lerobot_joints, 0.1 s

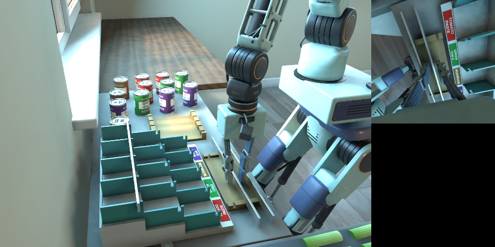R joints -33 33 -1 121 1 26 -58, 372 218 818, 0 0 -100, 100 -1 0, 22. Torso joints 341. Base. Camera 635 792 1299, -20 -85 -48, -97 23 0
{"j1.pos": -33.2, "j2.pos": 33.1, "j3.pos": -0.7, "j4.pos": 121.5, "j5.pos": 0.7, "j6.pos": 25.6, "j7.pos": -57.6, "grip.pos": 16, "t1.pos": 341.3, "forward.pos": 0.0, "left.pos": 0.0, "turn_left.pos": 0.0}

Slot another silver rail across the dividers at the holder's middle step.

{"j1.pos": -33.1, "j2.pos": 33.1, "j3.pos": -0.7, "j4.pos": 121.6, "j5.pos": 0.7, "j6.pos": 25.5, "j7.pos": -57.7, "grip.pos": 0, "t1.pos": 341.3, "forward.pos": 0.0, "left.pos": -0.1, "turn_left.pos": 0.0}
